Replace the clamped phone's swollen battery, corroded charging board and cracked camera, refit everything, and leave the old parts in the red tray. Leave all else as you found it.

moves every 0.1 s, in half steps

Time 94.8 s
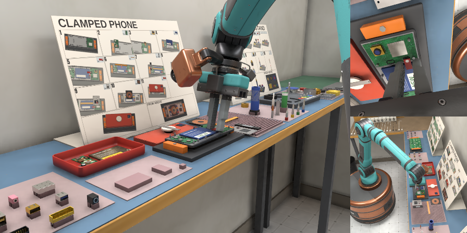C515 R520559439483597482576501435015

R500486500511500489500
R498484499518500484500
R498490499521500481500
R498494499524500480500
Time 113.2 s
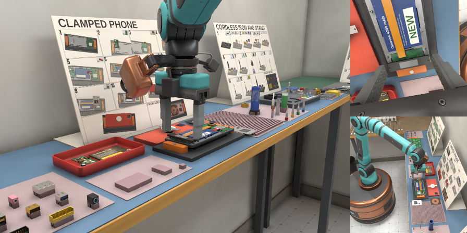C515 R501556422500600500576500435075

hold
hold
hold
hold
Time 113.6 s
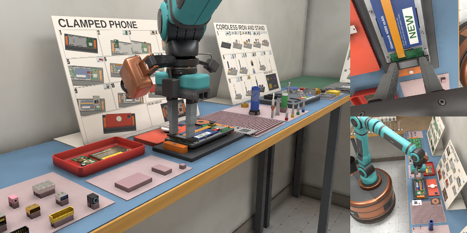C515 R501557422500600500576500435035

R501504498
R501512498
R499518497
R499516497
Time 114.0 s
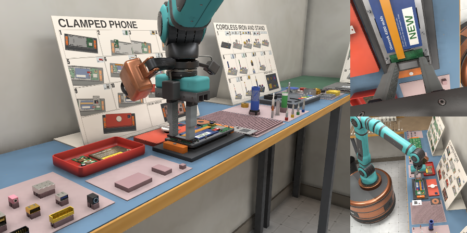C515 R501558422500600500576500435035

R499516497
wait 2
R501498498
R498482504
R493470532
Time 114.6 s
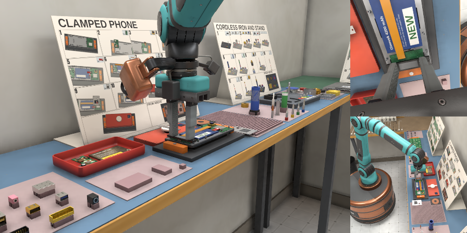C515 R501558422500600500576500435035

R484464563502500501540
R480476589502500501540
R477488601500500500540
R477498601500500500519
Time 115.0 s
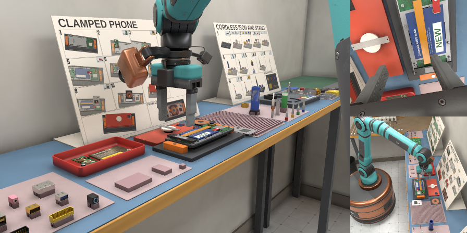C515 R498553434500600500576500435071

R480504596
R484510574
R488514549
R494510524
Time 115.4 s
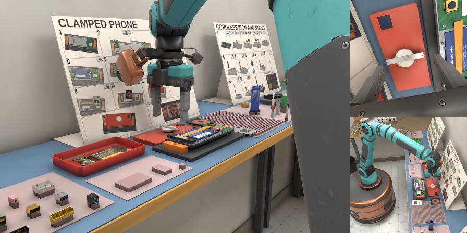C515 R494555451500600500576500435079

hold
hold
hold
hold
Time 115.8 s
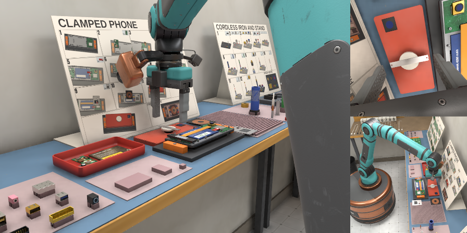C515 R493556453500600500576500435079

R501510498
R501522498
R501528498
R501524498
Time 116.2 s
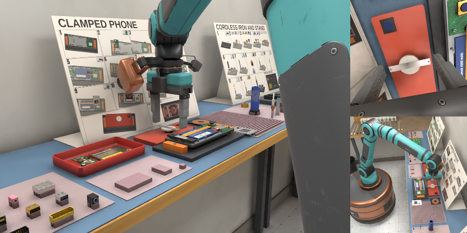C515 R493560453500600500576500435079

hold
hold
R502498496
hold
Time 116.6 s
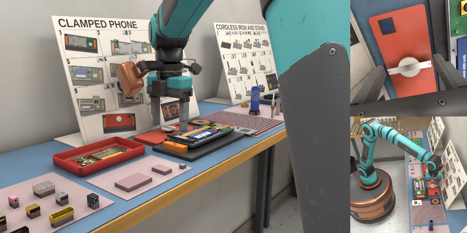C515 R493561453500600500576500435079

hold
R499496497500500500483
hold
hold
hold
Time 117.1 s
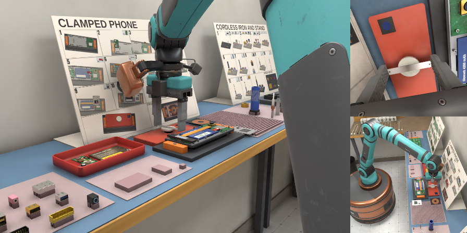C515 R493562453500600500576500435069

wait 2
R502474494
R507454483
R520446448
R533458410
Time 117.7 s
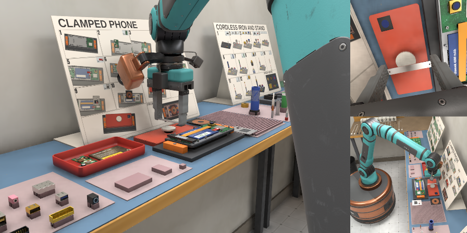C515 R495556450500600500576500435069

R542476385
R545492382
R536512404
R525522435
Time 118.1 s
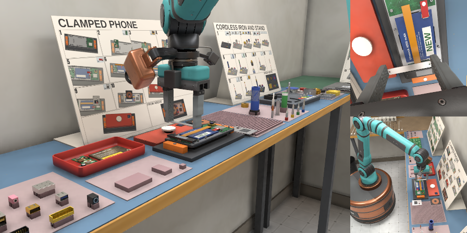C515 R501553432500600501576501436069

R512518466
hold
R500498494
hold
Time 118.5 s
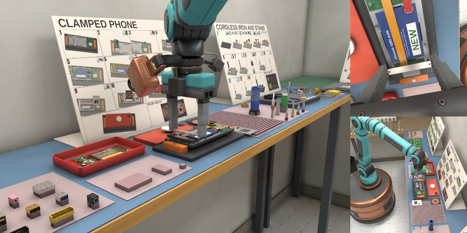C515 R504557426500600500576500435069

hold
R501502498
R503508499503498499500
R503510499
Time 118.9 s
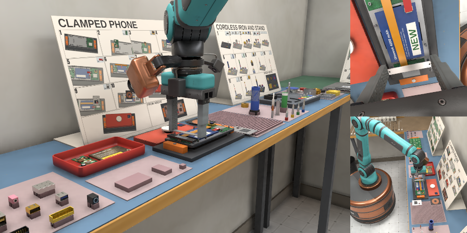C515 R504557426500600500577500436069

R501508498
R501504498
R501502498
hold
